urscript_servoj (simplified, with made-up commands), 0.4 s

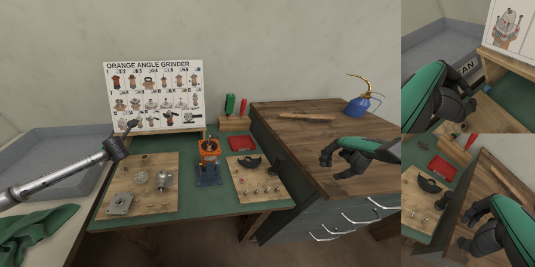R joints -24 58 49 139 67 -83 21, 378 -363 204, 0 0 -100, 100 3 0, 24, tips 15 27 125, 24 66 125, 6 66 126, -10 40 66, -22 39 59. L joints 51 59 -59 109 15 -90 125, 557 348 69, 42 2 -91, -28 -95 -15, 0, tips 16 -36 122, 17 -55 122, 6 -44 71, -10 -40 64, -21 -39 57. Torso joints 227. Base. Head 0 31. Camera 153 0 517, 77 0 -64, 0 -100 0
right: servoj([-0.4118, 1.0140, 0.8578, 2.4273, 1.1613, -1.4541, 0.3695])
right: rq_move(192)
right: set_thumb([0.015, 0.027, 0.125])
right: set_index([0.024, 0.066, 0.125])
right: set_middle([0.006, 0.066, 0.126])
right: set_ring([-0.010, 0.040, 0.066])
right: set_little([-0.022, 0.039, 0.059])
left: servoj([0.8841, 1.0256, -1.0230, 1.8955, 0.2533, -1.5790, 2.1808])
left: rq_move(255)
left: set_thumb([0.016, -0.036, 0.122])
left: set_index([0.017, -0.055, 0.122])
left: set_middle([0.006, -0.044, 0.071])
left: set_ring([-0.010, -0.040, 0.064])
left: set_little([-0.021, -0.039, 0.057])
set_torso([0.227])
set_base([0.000, 0.000, 0.0000])
set_head([0.0002, 0.5489])

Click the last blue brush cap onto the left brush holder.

right: rq_move(193)
right: set_index([0.024, 0.066, 0.126])
right: set_middle([0.007, 0.066, 0.126])
right: set_little([-0.021, 0.039, 0.059])
left: servoj([0.8722, 0.9785, -1.0018, 1.8061, 0.2439, -1.5626, 2.2570])
left: rq_move(220)
left: set_thumb([0.015, -0.027, 0.125])
left: set_index([0.015, -0.066, 0.125])
left: set_middle([0.006, -0.044, 0.074])
left: set_ring([-0.010, -0.040, 0.066])
left: set_little([-0.021, -0.039, 0.059])
set_base([0.000, 0.000, -0.0002])
